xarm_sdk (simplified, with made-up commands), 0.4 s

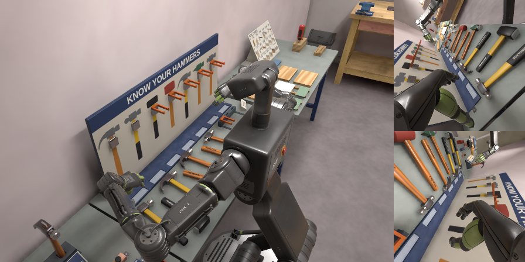R 440 -465 225, 59 0 -81, 1 100 1, 53, tips 15 12 124, 24 81 126, 6 81 126, -10 40 66, -22 39 59. L 427 309 204, 34 -6 -94, 17 98 0, 96, tips 15 12 123, 21 -106 124, 4 -106 125, -13 -107 122, -28 -104 102. Base. Camera -257 852 1186, 42 -66 -62, -85 -53 -2
right.set_servo_cartesian([439.8, -464.7, 225.3, 179.3, 36.3, 179.2])
right.set_gripper_position(473)
right.move_thumb(14.9, 12.4, 124.4)
right.move_index(23.6, 80.9, 125.8)
right.move_middle(6.0, 80.9, 125.6)
right.move_ring(-9.6, 40.3, 65.8)
right.move_little(-21.6, 39.1, 59.2)
left.set_servo_cartesian([427.2, 309.3, 204.1, 179.9, 20.4, 170.0])
left.set_gripper_position(850)
left.move_thumb(15.1, 12.0, 123.1)
left.move_index(21.1, -105.7, 124.2)
left.move_middle(4.0, -106.2, 125.3)
left.move_ring(-12.5, -106.9, 121.6)
left.move_little(-28.1, -104.4, 102.2)
base.move(0.0, 0.0, 0.0)

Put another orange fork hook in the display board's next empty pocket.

right.set_servo_cartesian([426.1, -524.7, 141.9, 180.3, 39.7, 179.5])
right.set_gripper_position(471)
right.move_thumb(14.9, 12.2, 124.4)
right.move_index(23.6, 81.2, 125.8)
right.move_middle(6.0, 80.8, 125.6)
right.move_ring(-9.7, 40.4, 65.6)
right.move_little(-21.2, 39.1, 58.5)
left.set_servo_cartesian([427.0, 309.2, 204.2, 179.9, 20.5, 170.0])
base.move(0.0, -0.2, 0.0)
